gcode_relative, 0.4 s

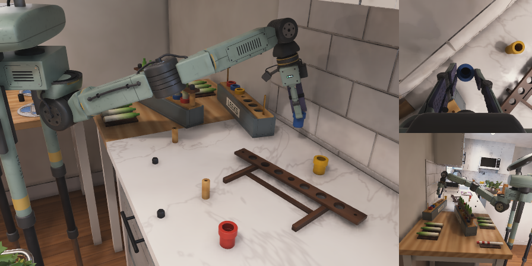R 950 -25 119, 30 -10 -95, -31 -95 0, 37. Base. Camera 606 -991 512, 3 90 -44, 100 -3 1

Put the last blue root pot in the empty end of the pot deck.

G91 G1 X-43.2 Y76.9 Z30.4 A-0.1 B0.1 C0.3 S31.9
